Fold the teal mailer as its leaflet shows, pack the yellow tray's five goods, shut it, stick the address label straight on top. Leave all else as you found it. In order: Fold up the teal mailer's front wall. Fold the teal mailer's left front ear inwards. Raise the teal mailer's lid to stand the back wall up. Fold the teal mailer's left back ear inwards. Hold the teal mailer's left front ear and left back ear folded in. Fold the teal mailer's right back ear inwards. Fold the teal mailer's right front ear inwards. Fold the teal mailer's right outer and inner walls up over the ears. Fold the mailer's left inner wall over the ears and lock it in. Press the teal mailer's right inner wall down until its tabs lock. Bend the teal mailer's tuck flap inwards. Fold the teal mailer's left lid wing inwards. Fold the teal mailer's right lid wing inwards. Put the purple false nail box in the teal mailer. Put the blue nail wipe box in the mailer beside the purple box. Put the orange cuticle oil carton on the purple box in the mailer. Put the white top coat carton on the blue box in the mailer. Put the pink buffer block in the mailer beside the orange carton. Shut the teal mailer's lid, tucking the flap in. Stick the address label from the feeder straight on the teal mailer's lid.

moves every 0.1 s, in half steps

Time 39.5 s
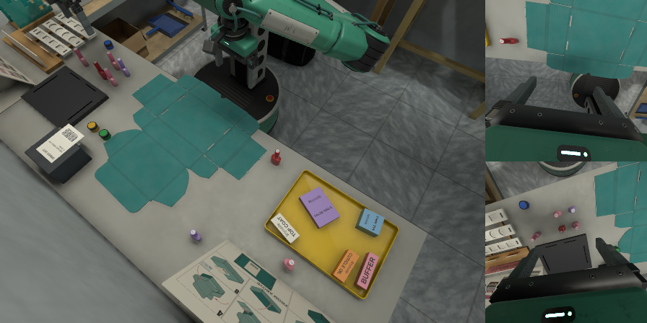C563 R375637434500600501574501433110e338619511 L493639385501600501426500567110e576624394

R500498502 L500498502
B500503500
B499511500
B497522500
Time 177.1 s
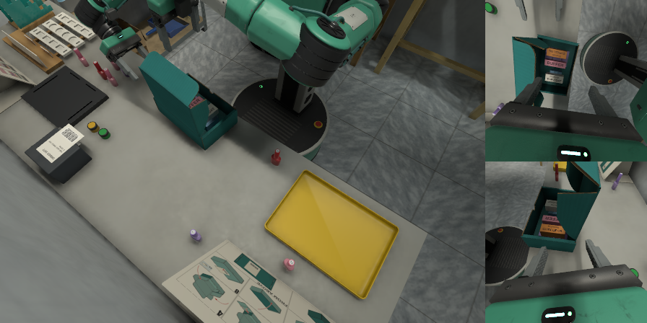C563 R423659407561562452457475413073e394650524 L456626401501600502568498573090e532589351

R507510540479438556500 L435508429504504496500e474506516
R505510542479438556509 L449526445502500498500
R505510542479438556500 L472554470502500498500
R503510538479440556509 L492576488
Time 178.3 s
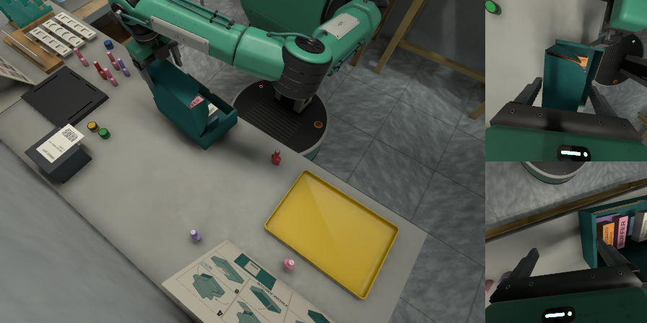C563 R431672423517597483571476434110e393646517 L444643388505600505569493572090e527599351

hold
hold
hold
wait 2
R504498498
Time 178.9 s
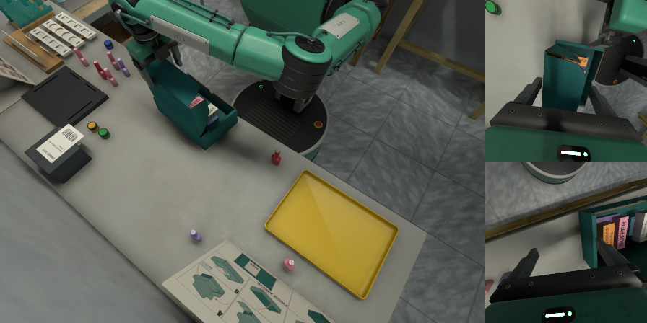C563 R432672423517597483571476434110e393646517 L444643388505600505569493572090e527599351

hold
hold
hold
R500516498
R498532494502498500500 L508498504502500498500
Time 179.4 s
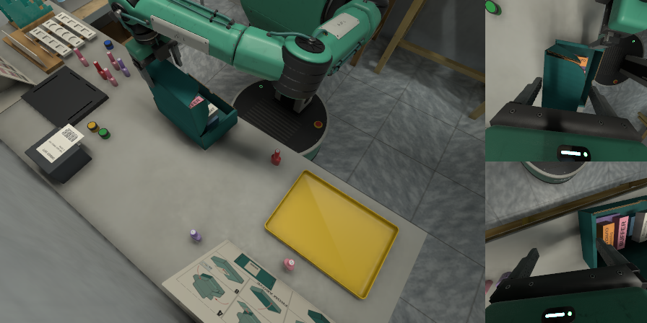C563 R432674423517597483571476434110e393647516 L444643388505600505569493572090e527599351

R500532494 L528498520512500490500
R502524498500500500500 L549500539522500480500
L557516551526500474500
R502514502 L553536551524500474500e500540490
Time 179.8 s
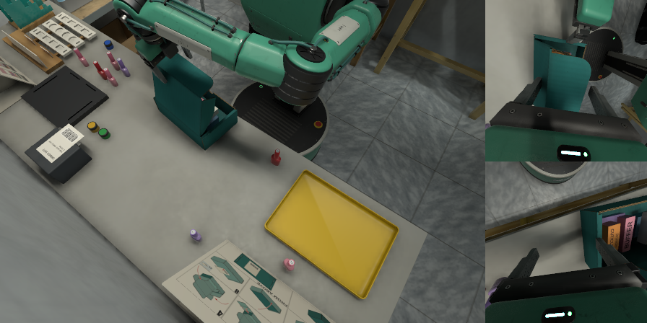C563 R431678422519597482571474434110e393649517 L452644396518597519567474570090e527603349

L535550537510500488500
L520554518494500506500
L510548506486500516500
L502536500482500518500
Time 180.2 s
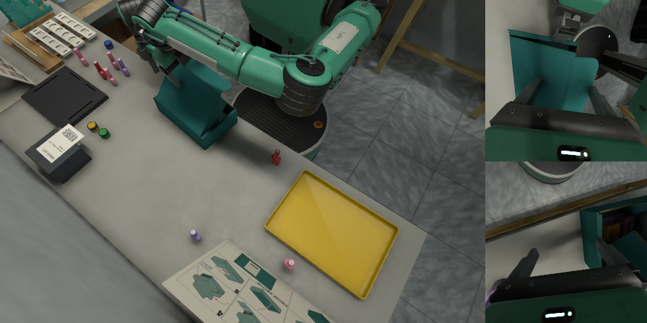C563 R431678422520596481571473435110e393649518 L457655401517597518567475570090e529608347

L500532498482500518500
L500534498482500518500
L498534494482500518500
L494532490484500518500e506492498
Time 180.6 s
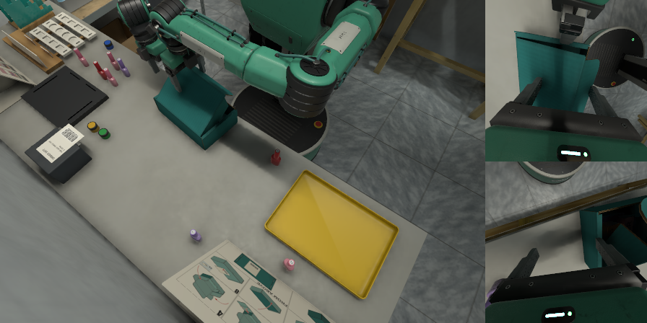C563 R431678422520596481570473435110e393649518 L457662401503600503569495572091e531607346

L488528486482500518500e502494500
L486522486482500516500e500498500
L492520492494500508500e498506500
L500516498504500498500
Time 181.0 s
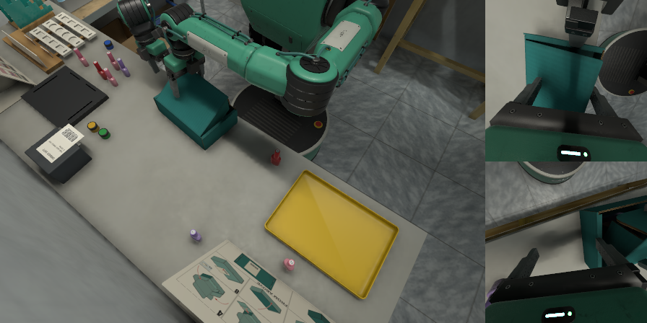C563 R431678422520596481570473435110e393649518 L455668399494600494569509572091e532606346

L504512500510500490500
L508512504512500488500
L514514512510500490500
L524510520
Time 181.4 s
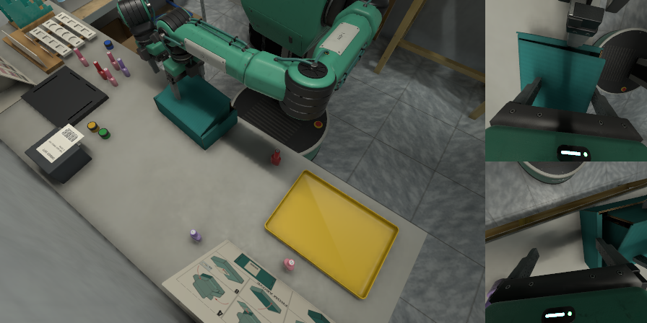C563 R431678422520596481570473435110e393649518 L456670400499600500569501573091e531609345

L534504531
L537500537
L535502535500500500500
L530504528
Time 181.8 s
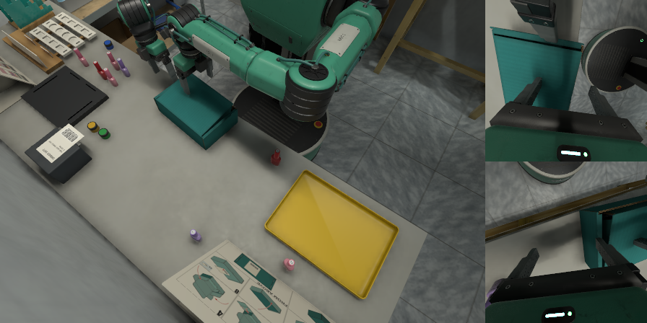C563 R431678422520596481571473435110e393649518 L463671407500600500569500573091e532609345

L518508516
L508514506
L502518502e498506500
L502516500
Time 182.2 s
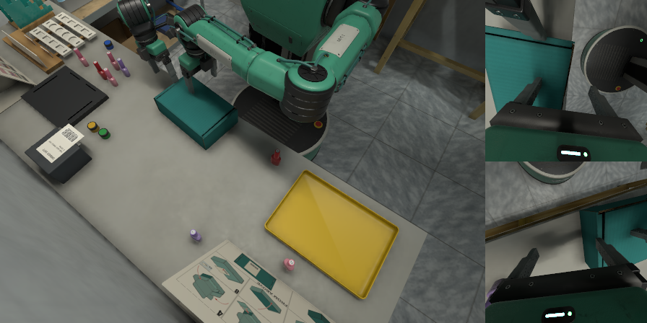C563 R431678422520596481571473435110e393649518 L465673409500600500569500573090e532610345

L502510500
hold
hold
R498480504 L502472498
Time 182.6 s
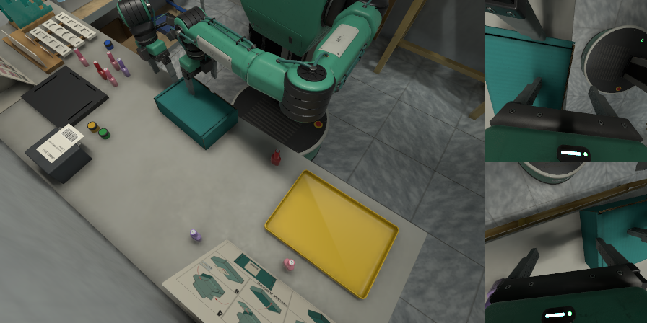C563 R431678422520596481571473435110e393649518 L465674409500600500569500573090e531610345

R494448506 L506446490504500504500
R488422500500506504500 L517454464512500514500
R480422488496514502500 L529478436522500522473
R461444459490530500500 L537494413532500531500e653556430
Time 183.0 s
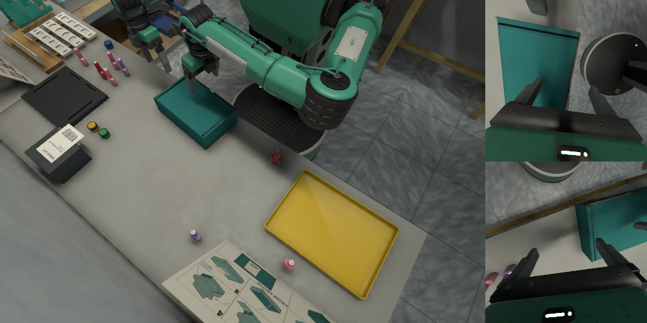C563 R428664421517596480568474431110e392643515 L468666401491599509569500573089e545611338

R441468433484548500484 L542500401535498537460e675572441
R421484413478562500500 L540500403533498537464e669570463
R408490401472572498468e500504472 L535502417529500532460
R398492394470578498500e503508462 L523518444520500520469
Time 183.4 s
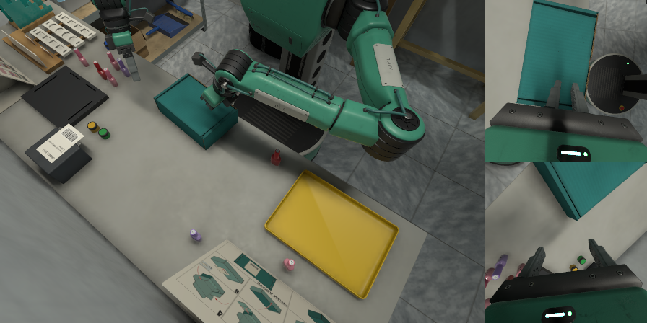C563 R411660403505592461531461413076e392643510 L476667381465588533568500573010e581625329

R396492394470578500482 L512534474510500510500
R396494396468578499500 L504534492
R400494400468576499482 L500526498
R411492413472568500500 L500514502
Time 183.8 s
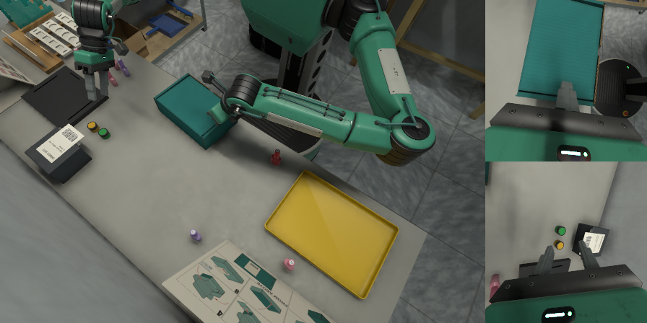C563 R389658379478581446480442421040e394645497 L477673377461585537568500573000e587631329

R425494427476558500484
R447496451484540502500
R468498469490524502500
R486498488494512502500
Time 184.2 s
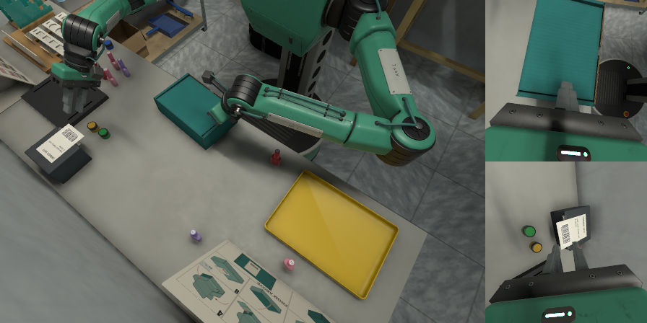C563 R376658367461575446457434439024e396645486 L477673377461584536568500573000e588631329

R496498498
hold
hold
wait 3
R498498502
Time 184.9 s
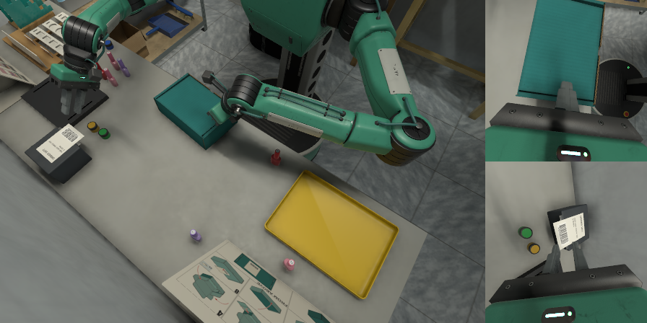C563 R376658367460574446456433440024e396646485 L477673377461584536568500573000e588631329

hold
hold
hold
R500532496486500510500
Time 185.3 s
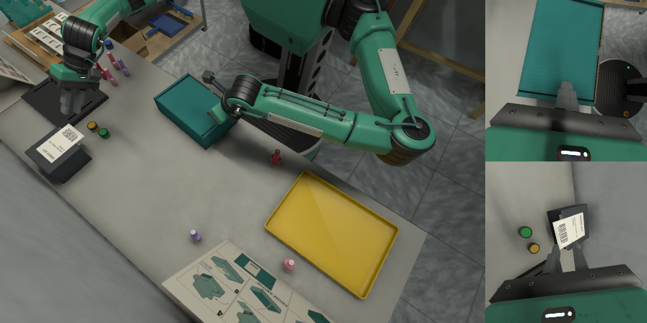C563 R375658367459573445457431442024e396646485 L477673377461584536568500573000e588631329

R498562492474500520500
R492564486474500520500
R486546478478500518500
R482528472484500512500
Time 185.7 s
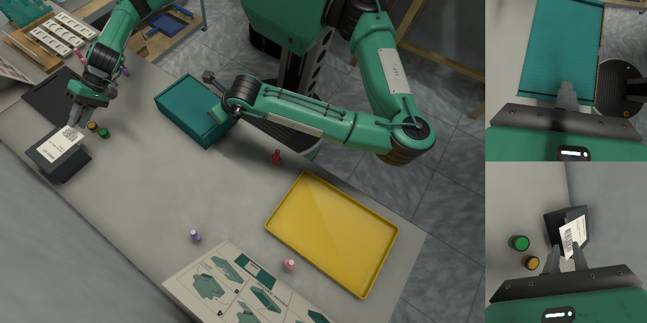C563 R373671363450556433467417455024e398657491 L477673377461584536568500573000e588631329

R480512472492500506476
R488502484
hold
hold
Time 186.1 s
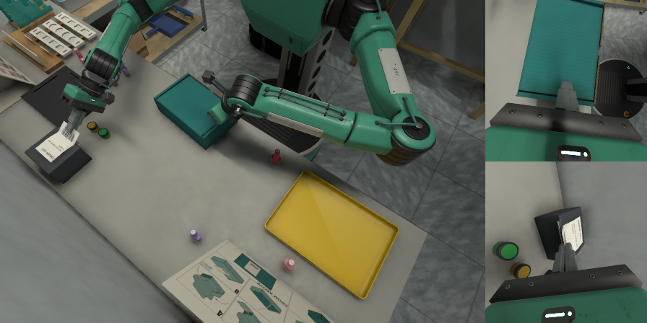C563 R370670359449551431469414459000e399658489 L477673377461584536568500573000e588631329

hold
hold
R504512504
R508498508
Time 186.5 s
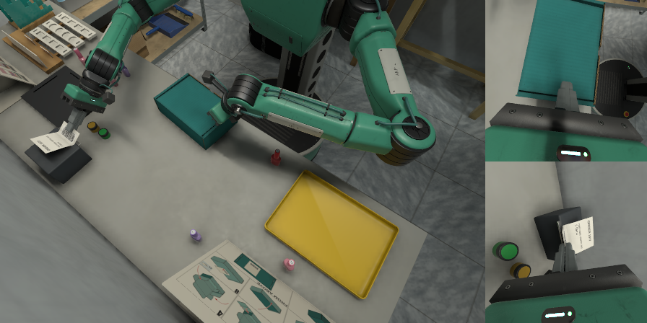C563 R370670359448551431469414459000e399658489 L477673377461584536568500573000e588631329

R512480514508498494500
R516454518508498494500
R516436520508500494500
R518426524
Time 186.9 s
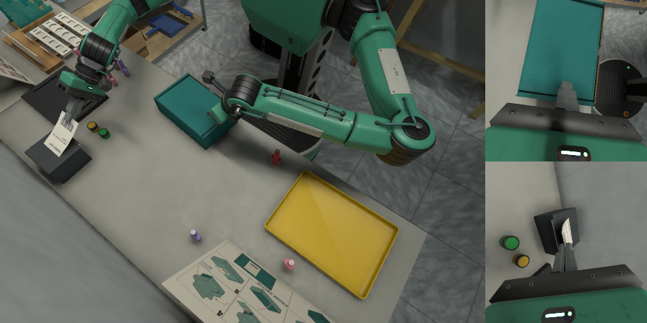C563 R374659363451556434466417455000e397653490 L477673377461584536568500573000e588631329

R526422530504500498500
R541430537504500498500
R561440543502502498500
R585466551502504498500
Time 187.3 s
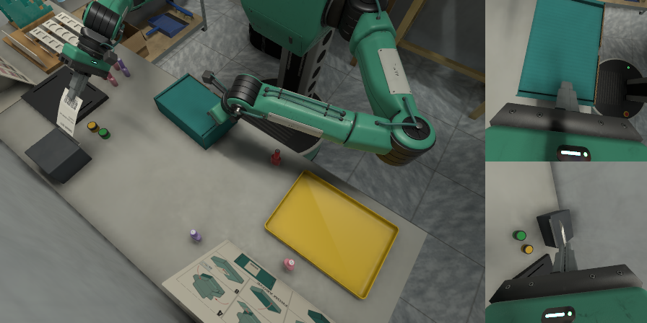C563 R384645372451558435465419454000e395647493 L477673377461584536568500573000e588631329

R605488558502506498500
R613500560
R615502560500504500500
R617502560500506500500
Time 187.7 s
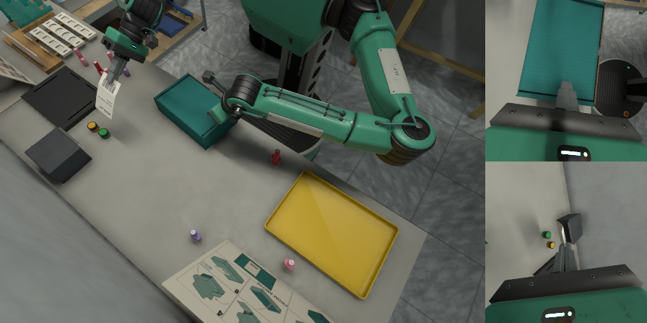C563 R409645386449558437463419455000e394647495 L477673377461584536568500573000e588631329

R617502558500506498500
R615500558500506498500e500468470
R617500556500506500500e495422464
R615504546e501402450
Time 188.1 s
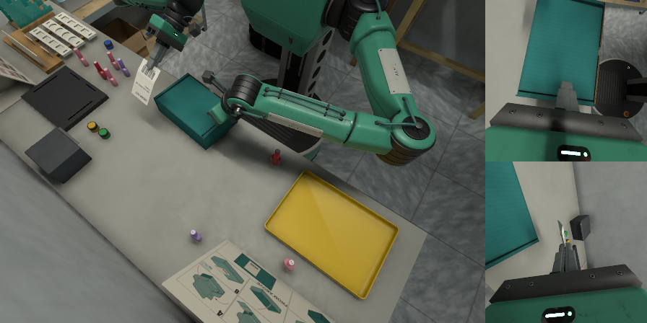C563 R434645398446558439462418457000e394640489 L477673377461584536568500573000e588631329

R610510530502504498500e513402430 Le494500500
R600518500e525406414
R586522475e539420409
R560518471e537436431
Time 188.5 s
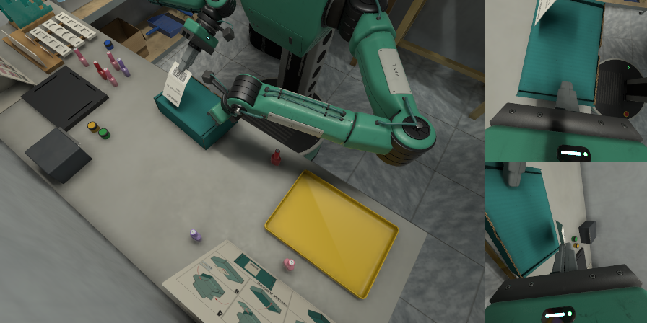C563 R455648397445558440461419457000e400619471 L477673377461584537568500573000e587631329

R538512481e525456458
R520506492e510478482
hold
hold
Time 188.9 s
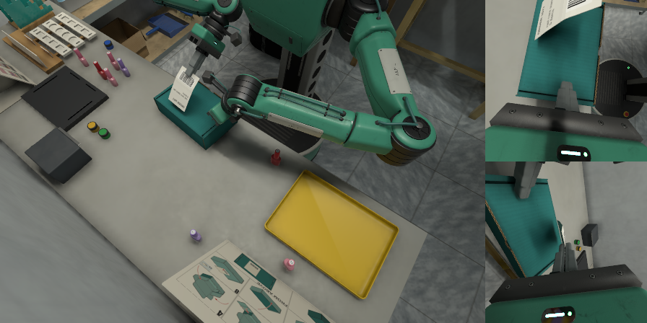C563 R458650395445559440460419457000e403613465 L477673377461584537568500573000e587631329

hold
R502514502e502490500
R504528506e506478498
R506532508e504476498
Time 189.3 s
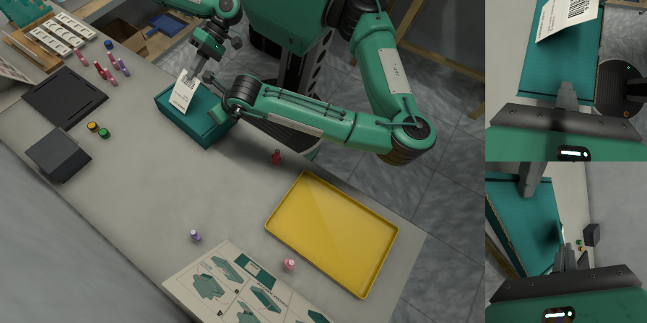C563 R459654396445559440460419457000e404611465 L477673377461584537568500573000e588631329

R510532510502500498500e508474494
R512534512504500496500e510474492
R512536514504500496500e508480492
R510536514504500496500e502496494
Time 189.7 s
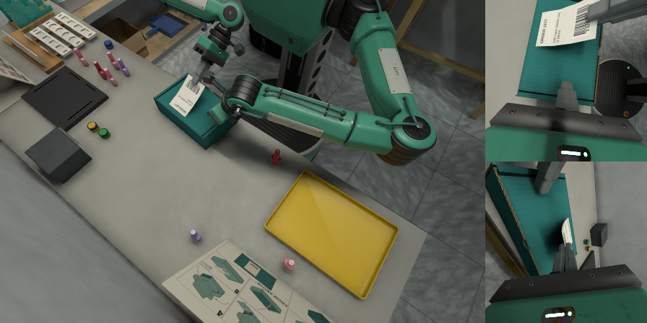C563 R461662398446561442459421455000e406605463 L477673377461584537568500573000e588631329

R510536512506500494500
R508536508508500492500
R506534506508500492514
R502518504
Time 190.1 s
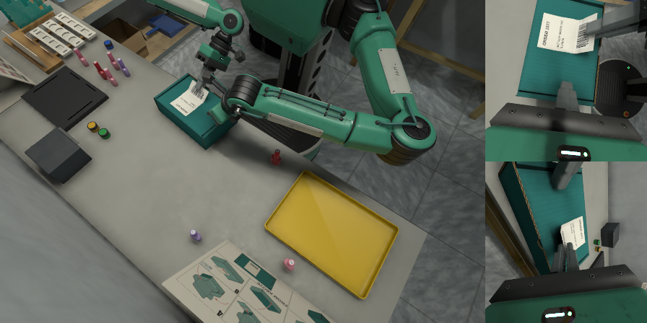C563 R462669400450567445455425451013e406609462 L477673377461584537568500573000e588631329

hold
R500500502
R502498504
R512494516
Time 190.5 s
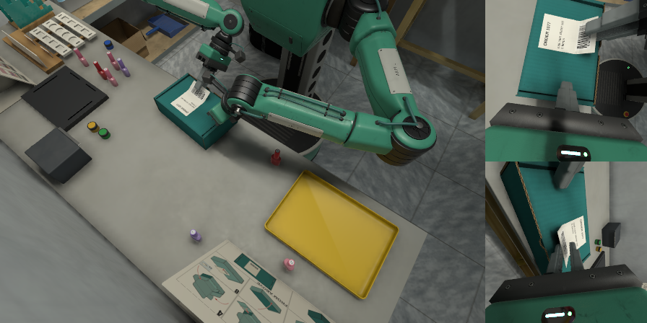C563 R463669400450567445455426451014e406610462 L477673377461584537568500573000e588631329

R522486526502500498506
R522474524510500492500
R516464518518500484500
R508464510518500482500
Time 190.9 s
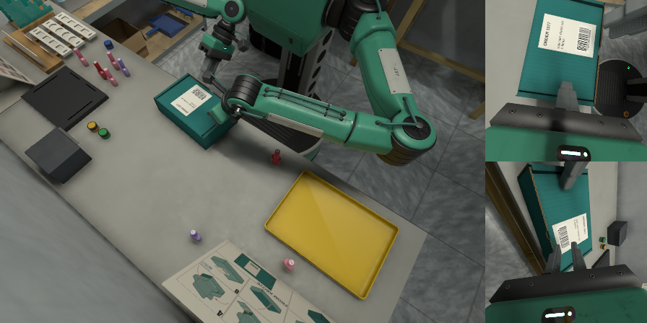C563 R467663405456575452449434444020e406607463 L477673377460584537568500573000e588631329

R502472502516500484500
R498484498510500490500
R500494500
hold
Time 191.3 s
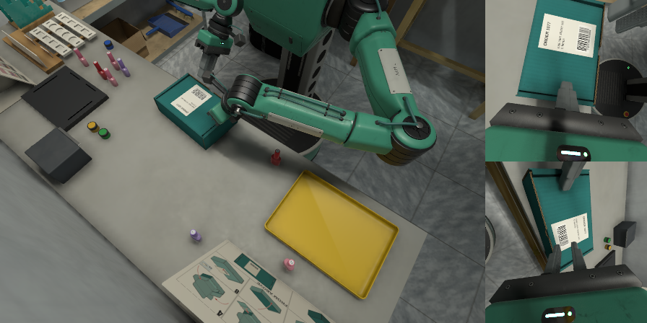C563 R467661405460581456445441440020e404605466 L477673377461584537568500573000e588631329

R500500502500500500500
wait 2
L502474504498500498533
R498498498502500498506 L508442502498500496540
R488502490512500488500 L534430487494500494540
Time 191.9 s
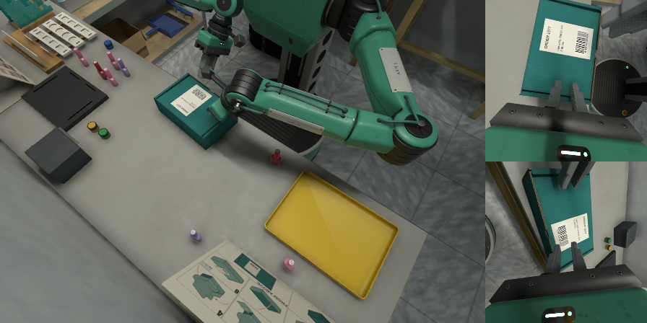C563 R466661404461581457445442440024e404606467 L478667377462585536568500573030e587628329

R478508480524500476500 L566436469488500488540
R471512468535500469500 L595438451484500484540
R465514461541500463500 L613436442482500482500
R467514463539500463500 L615440442482500480500e578462517
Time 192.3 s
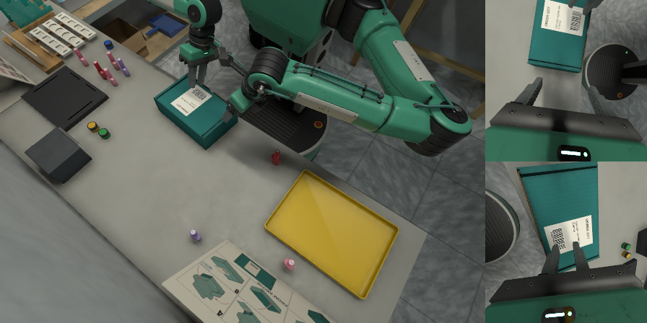C563 R460663397481596480435472429026e401611470 L497653366471592526568501573089e602620331

R470518470535500467500 L605446450484500482500e568468519
R480532484520500480500 L575460463488500486500e546480515
R492546494508500492500 L546474477494500490500
R498542500 L522486492
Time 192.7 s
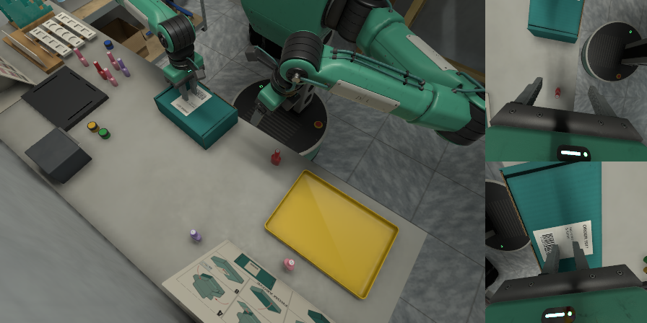C563 R456671393498600498432497426026e401619469 L514644358480596519568500573089e614615334

R500530502 L506494500498500498500
R500516504
hold
R500496502e500494500
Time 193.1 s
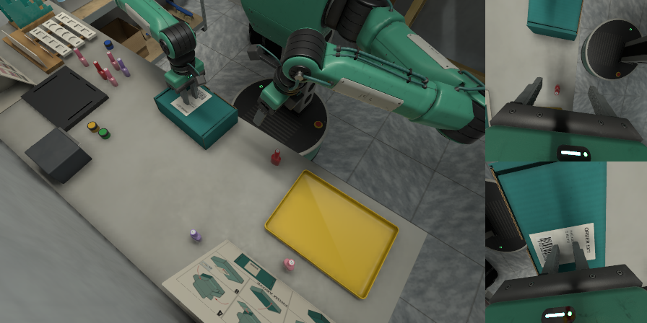C563 R456674393497600497432496426026e401620468 L515644357481597518568500573089e614615334

R500482502500500500540e502486498
R500480504500500500540
R500490504500500500540
R500498502498500500527
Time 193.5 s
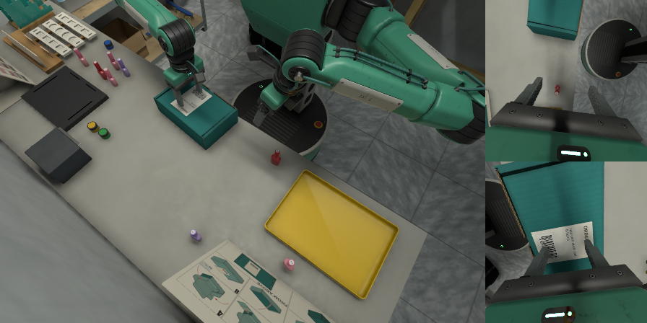C563 R456671393498600498432497426077e401618469 L515644357481597518568500573089e614615334

hold
R500498502
R500498502
R500506502
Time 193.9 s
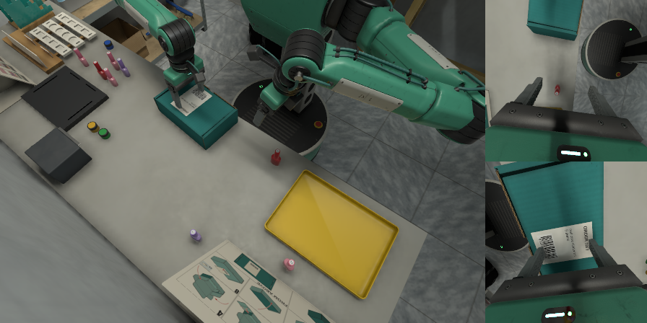C563 R456672392498600497432496426085e401618469 L515644357481597518568500573089e614615334

R500514502
R500516502
R500514504
R500512504
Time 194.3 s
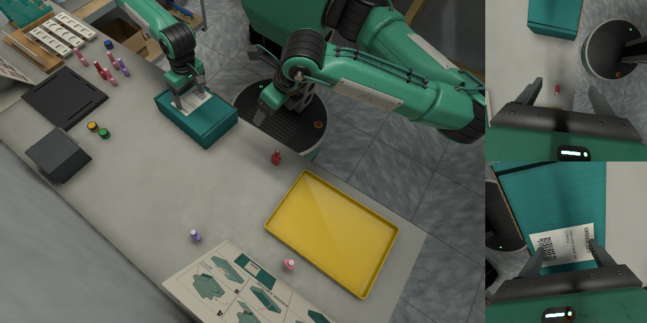C563 R456674392498600497432497426085e401620469 L515644357481597518568500573089e614615334

hold
hold
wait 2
L498498504
L496498504
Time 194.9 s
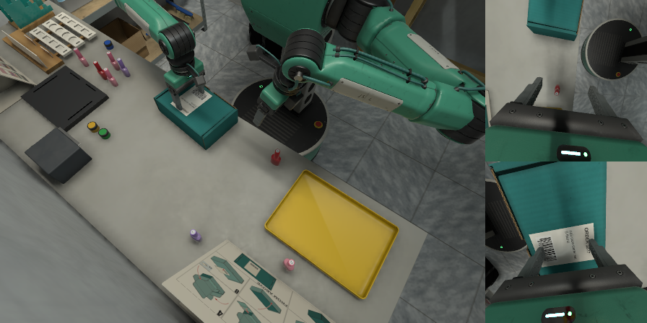C563 R456674392498600498432497426085e401620469 L515644358481597518568500573089e614615334

hold
hold
R500474502500500500500
R496438506502500498500
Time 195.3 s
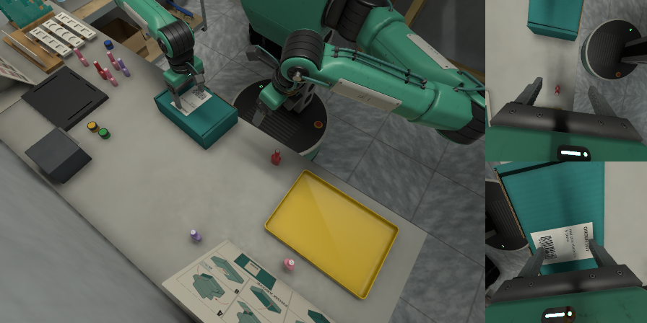C563 R456670392499600499432498426085e401619468 L514644357481597518568500573089e614615334

R484414518502500498500
R465414533502500498500
R437426559
R417442581
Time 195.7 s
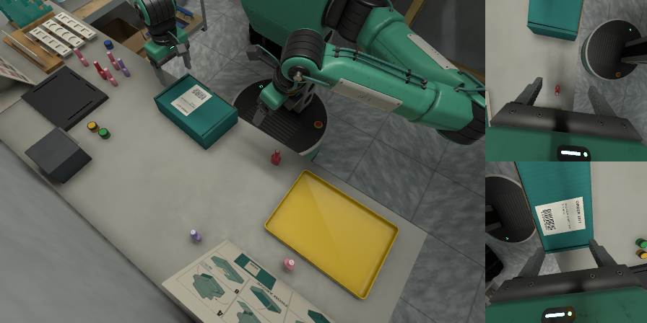C563 R445653402500600500432500426085e398611478 L514644357481597518568500573089e614615334

R411450587e470484610
R417454581 L500498504
R441466559
R461478537
